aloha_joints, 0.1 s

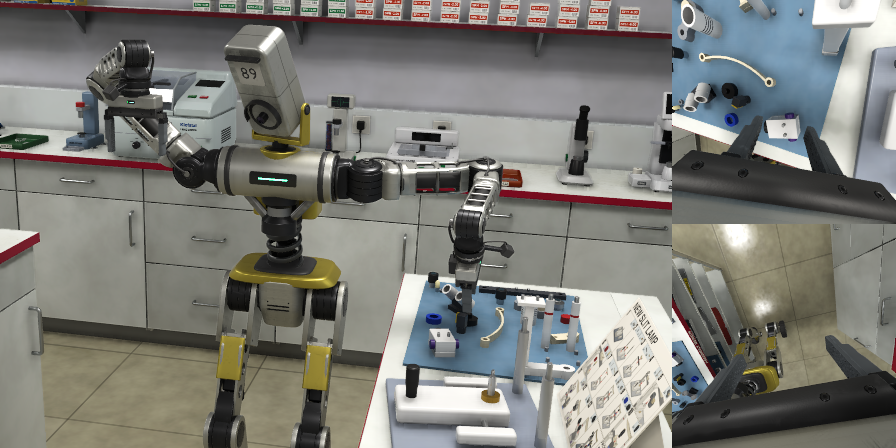R joints -5 132 43 103 -39 106 -140, 301 -269 483, 0 0 -100, 0 -100 0, 110. L joints 77 108 -86 118 -92 100 94, 199 498 164, -32 8 -95, 94 -10 -32, 58. Torso joints 417. Base. Camera 2003 468 846, -95 -15 -28, -17 98 4
[1.345, 1.878, -1.501, 2.051, -1.597, 1.740, 1.637, 0.53, -0.086, 2.305, 0.746, 1.806, -0.674, 1.844, -2.448, 1.00, 0.417, 0.000, 0.000, 0.000]

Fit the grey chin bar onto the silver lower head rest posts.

[1.307, 1.998, -1.542, 2.085, -1.627, 1.711, 1.716, 0.53, -0.087, 2.307, 0.746, 1.804, -0.674, 1.845, -2.448, 1.00, 0.417, 0.000, 0.000, 0.000]
